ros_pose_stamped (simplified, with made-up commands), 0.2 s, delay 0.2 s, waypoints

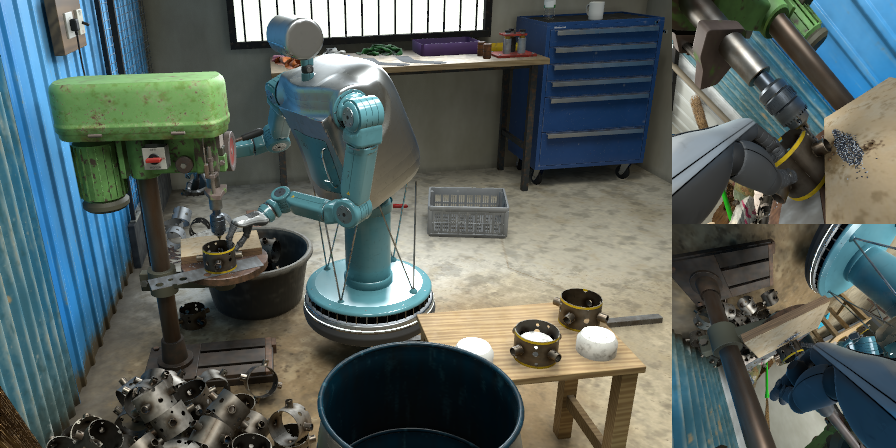R 508 -372 167, 90 44 -4, -40 76 -52, 0, tips 14 55 119, 21 43 123, 4 50 126. L 462 -78 55, 47 1 -88, -88 -10 -47, 1, tips 15 -40 124, 21 -55 125, 4 -57 125. Base. Camera 1140 1700 897, -47 -79 -38, -85 52 -4
right_pose: {position: {x: 0.5078, y: -0.3722, z: 0.1669}, orientation: {x: -0.347, y: 0.634, z: -0.029, w: 0.690}}
right_gripper: {position: 0.0000}
right_thumb: {thumb_x: 0.0137, thumb_y: 0.0546, thumb_z: 0.1188}
right_index: {index_x: 0.0211, index_y: 0.0428, index_z: 0.1225}
right_middle: {middle_x: 0.0039, middle_y: 0.0497, middle_z: 0.1263}
left_pose: {position: {x: 0.4622, y: -0.0776, z: 0.0549}, orientation: {x: -0.721, y: 0.649, z: -0.177, w: 0.169}}
left_gripper: {position: 0.0006}
left_thumb: {thumb_x: 0.0146, thumb_y: -0.0402, thumb_z: 0.1238}
left_index: {index_x: 0.0211, index_y: -0.0546, index_z: 0.1255}
left_middle: {middle_x: 0.0044, middle_y: -0.0571, middle_z: 0.1252}
base: {forward: 0.0000, left: 0.0000, turn_left: 0.000}

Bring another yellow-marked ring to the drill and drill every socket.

right_pose: {position: {x: 0.5113, y: -0.3792, z: 0.1727}, orientation: {x: -0.356, y: 0.635, z: -0.025, w: 0.685}}
right_thumb: {thumb_x: 0.0197, thumb_y: 0.0781, thumb_z: 0.1024}
right_index: {index_x: 0.0170, index_y: 0.0215, index_z: 0.1094}
right_middle: {middle_x: 0.0051, middle_y: 0.0337, middle_z: 0.1167}
left_pose: {position: {x: 0.4615, y: -0.0780, z: 0.0556}, orientation: {x: -0.720, y: 0.649, z: -0.179, w: 0.171}}
left_gripper: {position: 0.0013}
left_thumb: {thumb_x: 0.0157, thumb_y: -0.0501, thumb_z: 0.1211}
left_index: {index_x: 0.0206, index_y: -0.0472, index_z: 0.1226}
left_middle: {middle_x: 0.0038, middle_y: -0.0534, middle_z: 0.1234}
base: {forward: 0.0004, left: 0.0006, turn_left: 0.000}
